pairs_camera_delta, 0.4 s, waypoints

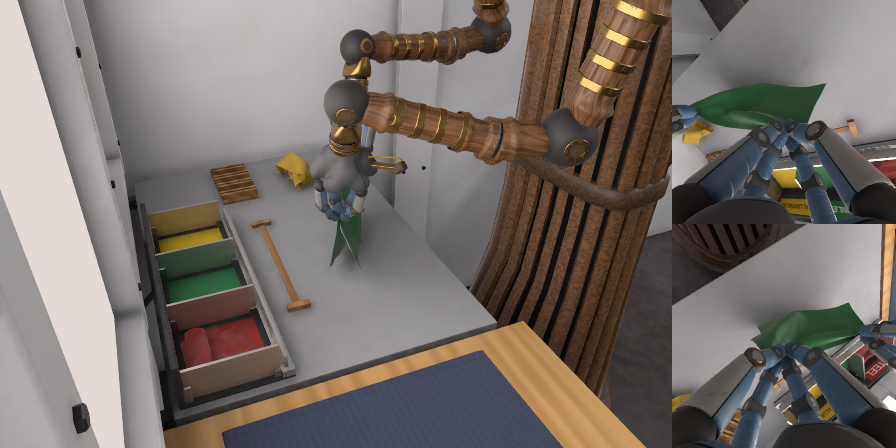R 40 -134 1385, -4 99 16, -80 7 -60, 0, tips 0 -8 181, 12 1 183, -1 6 182, -15 3 181. L 13 -28 1221, -2 65 76, 60 61 -52, 0, tips 0 10 181, 10 1 183, -2 -6 179, -15 -3 182. Base. Camera 794, -2 -84 -54

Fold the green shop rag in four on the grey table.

R: position x=+36 y=+14 z=-34 rotation rx=+0.7 ry=+13.7 rz=+6.5 thumb thumb_x=+0 thumb_y=+17 thumb_z=-10 index index_x=-26 index_y=-1 index_z=-15 middle middle_x=+1 middle_y=-23 middle_z=-13 ring ring_x=+22 ring_y=-3 ring_z=-13 | L: position x=-16 y=+8 z=-22 rotation rx=-6.7 ry=+11.7 rz=+10.8 thumb thumb_x=+0 thumb_y=-16 thumb_z=-9 index index_x=-27 index_y=-1 index_z=-16 middle middle_x=+1 middle_y=+18 middle_z=-12 ring ring_x=+25 ring_y=+4 ring_z=-14 | base forward=+0 left=+0 turn_left=+0.0
